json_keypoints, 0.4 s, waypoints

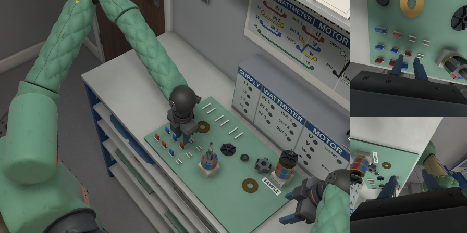R 618 -423 211, -27 37 -89, -81 -59 0, 68. L 554 18 76, 1 0 -100, 14 -99 0, 28. Camera 94 -678 1246, 33 53 -78, 85 -53 0
{"right": {"points": [650.5, -467.3, 317.9, 654.0, -397.3, 210.9, 582.6, -449.1, 211.1]}, "left": {"points": [553.1, 18.4, 196.2, 557.1, -5.6, 76.2, 550.4, 42.3, 76.1]}}

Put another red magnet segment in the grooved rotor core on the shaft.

{"right": {"points": [650.4, -467.5, 317.7, 653.9, -397.5, 210.7, 582.5, -449.4, 210.9]}, "left": {"points": [551.9, 18.6, 166.0, 554.8, -5.3, 46.0, 549.9, 42.8, 46.0]}}
